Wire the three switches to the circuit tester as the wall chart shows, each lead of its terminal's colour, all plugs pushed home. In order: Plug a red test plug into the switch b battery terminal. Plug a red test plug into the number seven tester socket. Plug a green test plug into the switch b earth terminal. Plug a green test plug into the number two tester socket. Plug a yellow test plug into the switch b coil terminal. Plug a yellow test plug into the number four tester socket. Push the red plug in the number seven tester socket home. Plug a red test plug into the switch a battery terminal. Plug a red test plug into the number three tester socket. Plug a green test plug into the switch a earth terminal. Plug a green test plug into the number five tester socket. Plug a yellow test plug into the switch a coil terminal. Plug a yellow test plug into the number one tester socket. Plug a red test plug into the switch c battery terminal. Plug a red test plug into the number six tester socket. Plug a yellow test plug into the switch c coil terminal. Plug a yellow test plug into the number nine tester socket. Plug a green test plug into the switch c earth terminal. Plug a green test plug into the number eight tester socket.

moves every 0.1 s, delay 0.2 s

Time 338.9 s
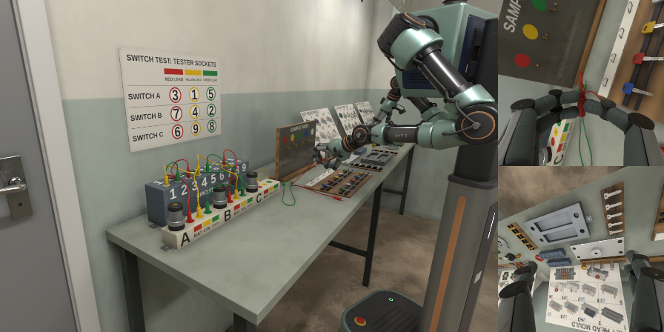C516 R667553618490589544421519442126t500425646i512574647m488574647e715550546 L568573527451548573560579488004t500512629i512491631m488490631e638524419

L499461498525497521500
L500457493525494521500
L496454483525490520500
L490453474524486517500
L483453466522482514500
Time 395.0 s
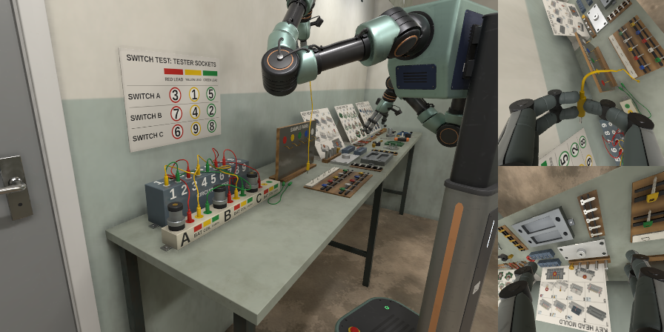C516 R656553605490589543421519442126t500425646i512574647m488574647e704550533 L543484537506572569534563431004t500512629i512490630m488490630e519498446

L504524530516500496500
L503522529518499495500
L503520525519500494500
L503519519520501493500
L503518513520501493500
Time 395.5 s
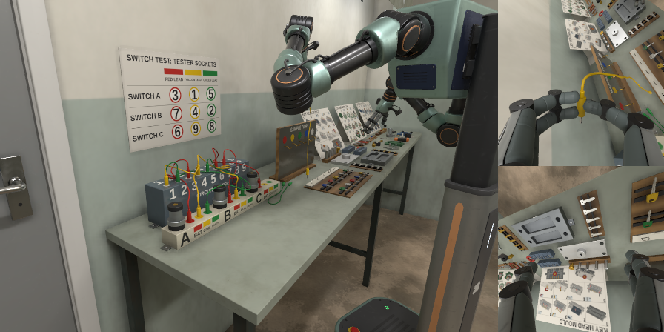C516 R656553605490589543421519442126t500425646i512574647m488574647e704550533 L545497552513548587541577451004t500511629i512490630m488490630e526508435

L503515506520500493500
L502513501519500493500
L502510497516499494500
L502507495513497495500
L503505494511497496500
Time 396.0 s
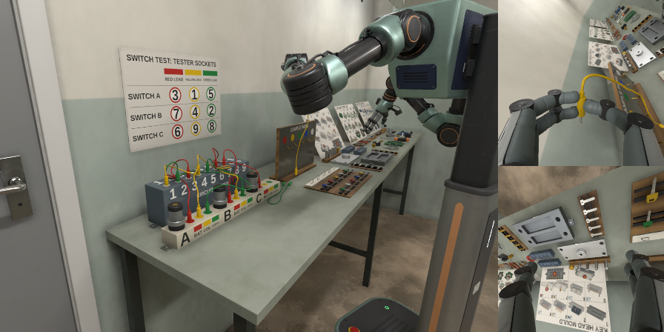C516 R656553604490589544421519442126t500425646i512574647m488574647e704550533 L546503554517519597551582475004t500511629i512490630m488490630e532505419

L504504493510498496500
L505504493510498496500
L503505489511496495500t500486491i500513492m500512494
L501506479513493494500
L502507470515491493500
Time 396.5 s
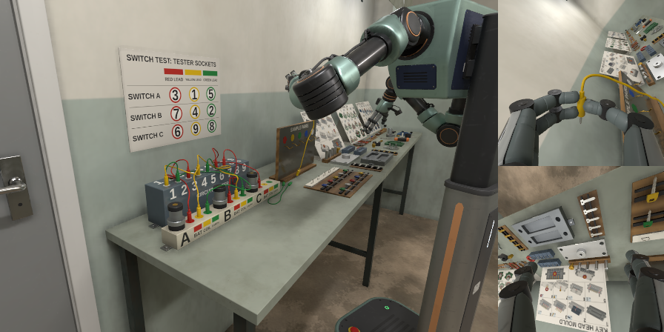C516 R656553605490589543421519442126t500425646i512574647m488574647e704550533 L547506551512498599559581495004t500511629i512490630m488490630e538509413

L502507465516489491500
L499508458516487490500
L496510452514484488500
L492518451511482486500
L487528451508480483500
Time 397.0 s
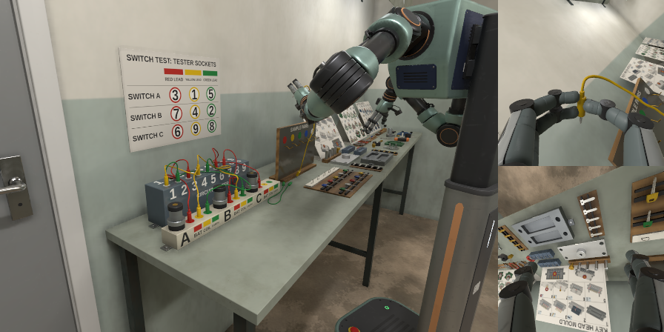C516 R656553604490589543421519442126t500425646i512574647m488574647e704550533 L545511531487472595569566529004t500512629i512490630m488490630e546501400

L488533460505482483500
L493534473503485485500
L496534483501486486500
L496535486501486486500
L496538487501486484500
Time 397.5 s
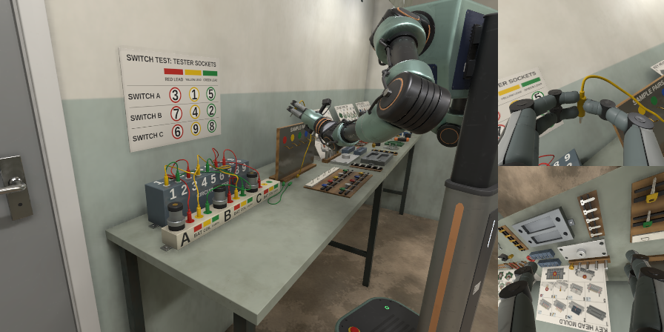C516 R656553604490589544421519442126t500425646i512574647m488574647e704550533 L539528512450474583571542556004t500512629i512490630m488490630e584516391

L497540488501486483500
L495546489503483482500
L492555491505479481500
L487560496506479481500
L479560503506482484500
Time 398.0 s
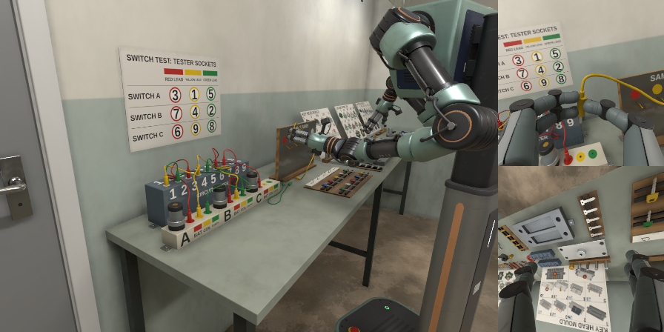C516 R656553604490589544421519442126t500425646i512574647m488574647e704550533 L535552505422491561559518578004t500512629i512490630m488490630e618528406

L471554508505487489500
L466546512503492494500
L468534512
L472526511500499499500
L479519509
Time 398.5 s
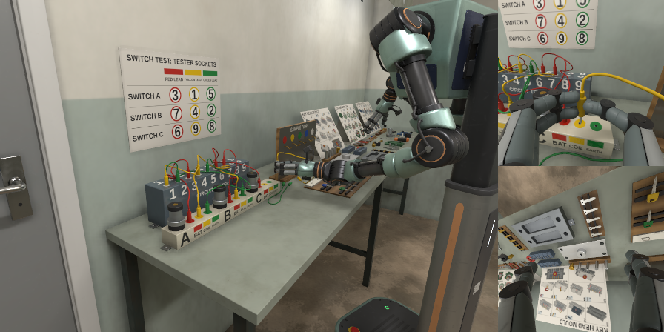C516 R656553605490589543421519442126t500425646i512574647m488574647e704550533 L520579510410501544544503590004t500512629i512490630m488490630e611542425

L484512507
L491506504
L496502501
hold
hold
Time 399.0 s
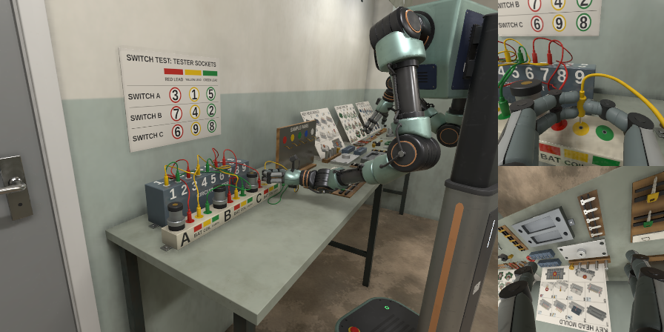C516 R656553605490589543421519442126t500425646i512574647m488574647e704550533 L512586513410502544544502590004t500512629i512490630m488490630e604546430

hold
hold
hold
hold
L501502500501499500500
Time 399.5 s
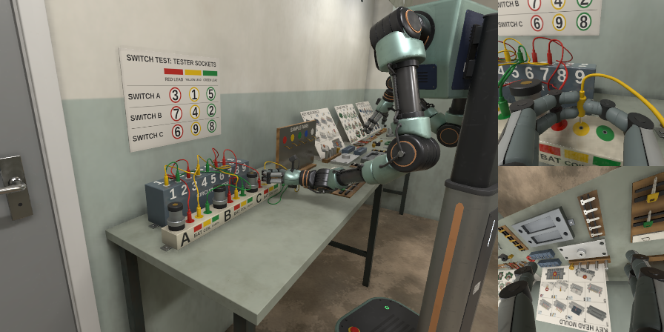C516 R656553605490589543421519442126t500425646i512574647m488574647e704550533 L512586513410502544544502590004t500512629i512490630m488490630e603546430

L502505500502499500500
L502506500502500500500
L501504499
L501503498
L500502499
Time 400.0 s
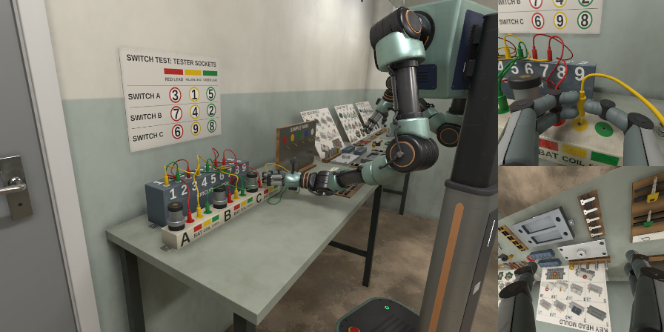C516 R656553605490589543421519442126t500425646i512574647m488574647e704550533 L513588514410501543543500590004t500512629i512490630m488490630e604546432

hold
L499501500
L498501500
L498501500
L500501500
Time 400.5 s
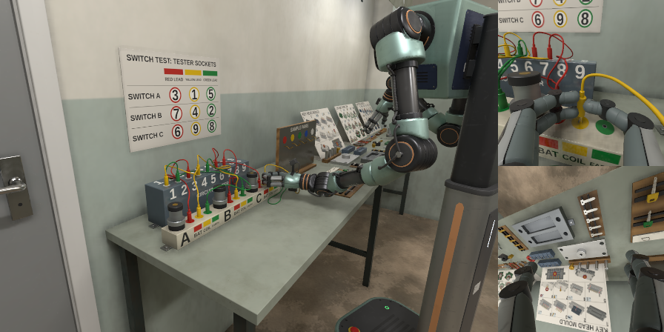C516 R656553605490589543421519442126t500425646i512574647m488574647e704550533 L512589514410501543543500590004t500511629i512490630m488490630e603547432

hold
L502501499
L501502499
hold
L501501499m500513492
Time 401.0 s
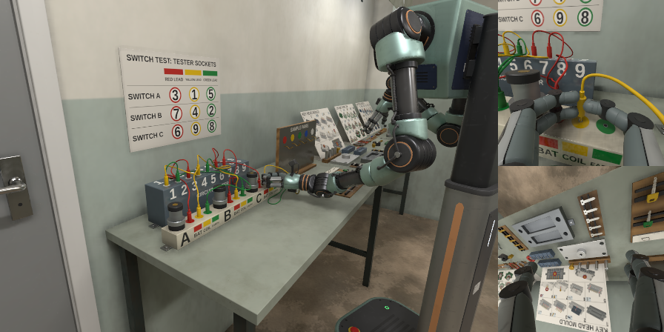C516 R656553605490589544421519442126t500425646i512574647m488574647e704550533 L512590514410501543543500590004t500511629i512490630m488490630e603547433

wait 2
L501504499
L501507499
L501510499
L501510499
L501511499
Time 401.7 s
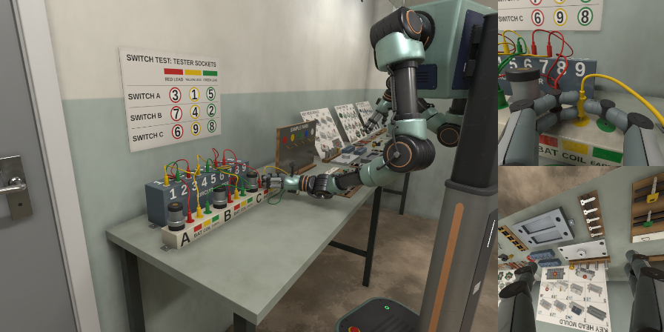C516 R656553605490589544421519442126t500425646i512574647m488574647e704550533 L512591514410500543543500590004t500511629i512490630m488490630e602547434

L500513499
L501512499
L502512499
L501513499
L500512499
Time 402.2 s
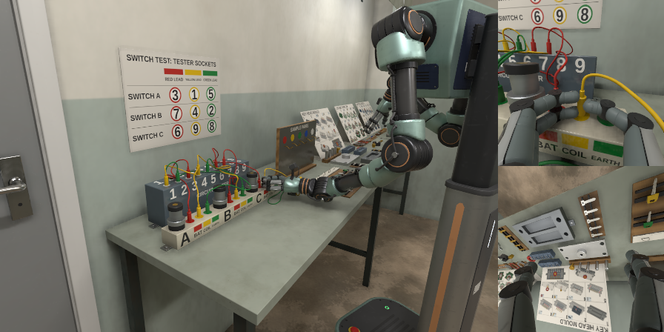C516 R657553604489589544421519442126t500425646i512574647m488574647e704550533 L512593514410499543543502590004t500511629i512490630m488490631e602548435

L500508498
L501505498
L501502498
L501500499
L501500499
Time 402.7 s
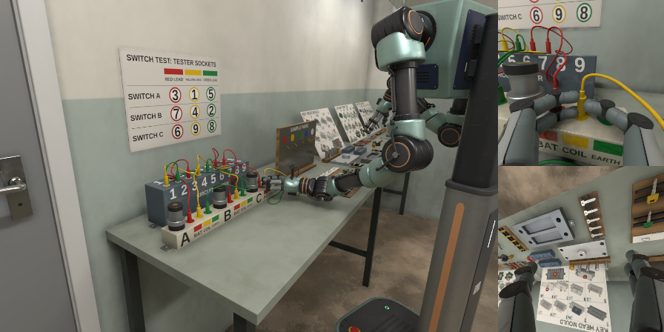C516 R656553605490589543421519442126t500425646i512574647m488574647e704550533 L512593514410501543543502590004t500511629i512490630m488490631e602547434

L501500499
hold
hold
Lt500492495i500507497m500507497
Lt500501500i500501500m500501500
Lt500502500i500499500m500499500
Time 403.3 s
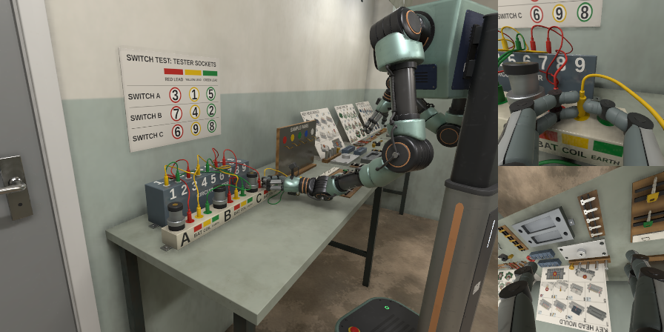C516 R656553605490589544421519442126t500425646i512574647m488574647e704550533 L512593514410501543543501590004t500512630i512490631m488490631e602547434

Lt500503500i500497500m500497500
Lt500503500i500496500m500496500
Lt500503500m500496500
Lm500496500
hold
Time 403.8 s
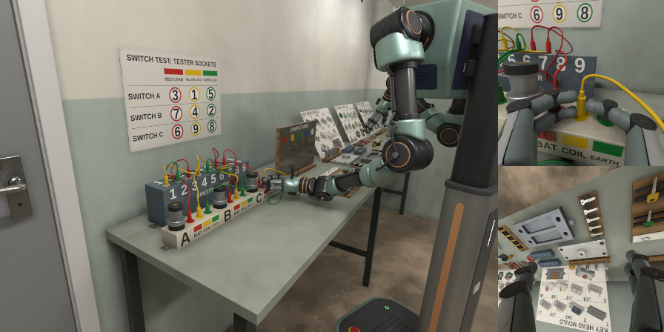C516 R656553605490589543421519442126t500425646i512574647m488574647e704550533 L512592514410501543543501590011t500516630i512486631m488487631e602547434

L503500497m500496500
L508500494
L516499491
L524498488
L532493485i500500499
